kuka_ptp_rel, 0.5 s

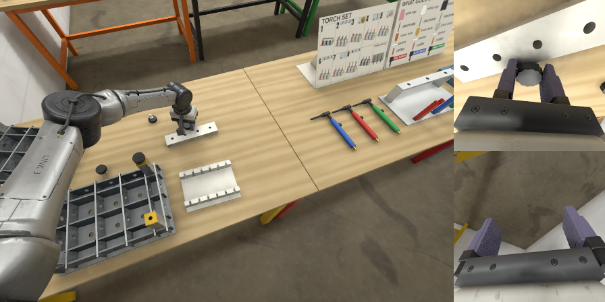R joints -33 127 15 102 119 -63 20, 480 -450 310, 0 0 -100, 0 -100 0, 94. L joints 79 39 -111 58 98 -61 -147, 626 380 37, 1 0 -100, -23 97 0, 37. Torso joints 376. Base. Head 23 60. Camera 221 26 709, 46 19 -87, 39 -92 0

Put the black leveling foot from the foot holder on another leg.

R: PTP_REL {A1 -0.08, A2 0.05, A3 0.06, A4 -0.01, A5 0.04, A6 0.05, A7 0.03}
L: PTP_REL {A1 3.90, A2 2.53, A3 0.80, A4 4.80, A5 -0.95, A6 -3.59, A7 2.09}
L: GRIP(0.0)
